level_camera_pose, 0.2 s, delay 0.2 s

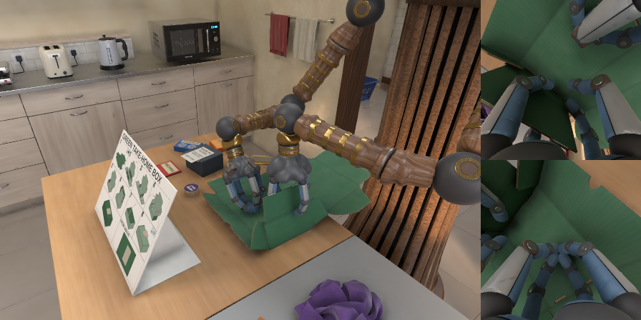R 33 671 837, 29 84 -47, -45 55 70, 3, tips 0 -18 178, 12 -7 177, 1 4 171, -11 -6 177. L 144 608 768, 6 99 -9, -54 11 84, 46, tips 0 31 179, 32 0 179, -1 -34 180, -32 0 179. Base. Camera 1487, -1 50 87, 100 1 0
R508668459529584453455555570003t500500500i500500500m500500500r500500500 L536652442506599491446511584046t500500500i500500500m500500500r500500500 B500500500

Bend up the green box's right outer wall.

R509670459530583453455556570006t500503498i499504500m498507504r500505501 L533649433497600507446492584027i500499500m504508497
